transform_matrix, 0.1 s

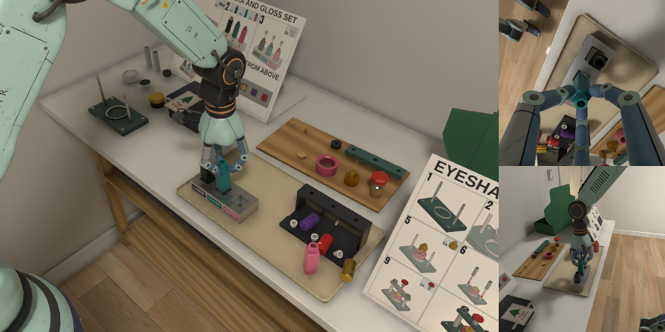R 469 53 112, 0 2 -100, 99 13 1, 24, tips 0 -20 146, 18 10 146, -17 10 146. Base. Camera 50 -519 766, 48 55 -68, 76 -65 0
matrix: -0.126 0.992 0.003 0.469 0.992 0.126 0.017 0.053 0.016 0.005 -1.000 0.112; gripper: 0.024; thumb: 0.000 -0.020 0.146; index: 0.018 0.010 0.146; middle: -0.017 0.010 0.146
base: 0.000 0.000 0.000

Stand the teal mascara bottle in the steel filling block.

matrix: -0.131 0.991 0.006 0.469 0.991 0.130 0.021 0.053 0.020 0.008 -1.000 0.102; gripper: 0.009; thumb: 0.000 -0.015 0.145; index: 0.008 0.007 0.142; middle: -0.008 0.007 0.142
